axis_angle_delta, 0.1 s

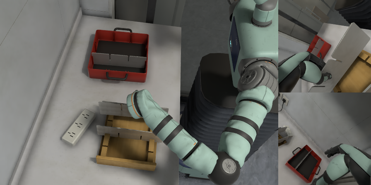R 349 -64 483, 0 0 -100, 100 0 0, 81, tips 13 -10 103, 18 89 104, 3 90 105. L 479 267 153, 21 1 -98, 0 100 1, 0, tips 13 -34 104, 21 -45 105, 6 -45 105. Base. Camera 462 786 964, 0 -59 -81, -99 -10 7

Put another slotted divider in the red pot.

right position: 0.0 0.0 0.0; rotation: 0.97 0.23 0.06 0.1
left position: 0.0 0.0 1.6; rotation: -0.59 0.72 -0.36 0.1; thumb: 0.1 -1.1 -0.4; index: -0.2 0.6 -0.2; middle: -0.1 0.5 -0.3
base: 0.0 0.0 0.0
